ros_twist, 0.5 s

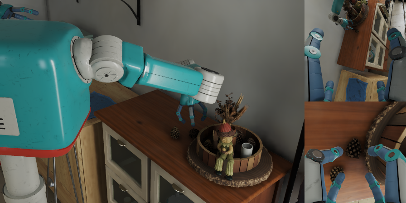R 414 -525 79, -9 -20 -98, -100 -1 9, 60, tips 0 -36 123, 37 0 123, 0 37 123, -37 0 123. L 354 77 440, 0 -84 -54, -100 2 -2, 126, tips 0 73 123, 73 0 123, 0 -73 123, -73 0 123. Camera -784 -481 799, 88 9 -47, 11 -99 1

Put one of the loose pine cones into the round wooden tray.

right_twist: {linear: {x: 0.010, y: -0.010, z: -0.026}, angular: {x: 0.02, y: 0.12, z: -0.28}}
right_gripper: {position: 0.043}
right_thumb: {thumb_x: 0.000, thumb_y: 0.018, thumb_z: -0.005}
right_index: {index_x: -0.027, index_y: 0.000, index_z: -0.006}
right_middle: {middle_x: 0.000, middle_y: -0.030, middle_z: -0.006}
right_ring: {ring_x: 0.027, ring_y: 0.000, ring_z: -0.006}
left_twist: {linear: {x: 0.000, y: 0.000, z: 0.000}, angular: {x: 0.00, y: 0.00, z: 0.00}}
left_gripper: {position: 0.126}
left_thumb: {thumb_x: 0.000, thumb_y: 0.000, thumb_z: 0.000}
left_index: {index_x: 0.000, index_y: 0.000, index_z: 0.000}
left_middle: {middle_x: 0.000, middle_y: 0.000, middle_z: 0.000}
left_ring: {ring_x: 0.000, ring_y: 0.000, ring_z: 0.000}
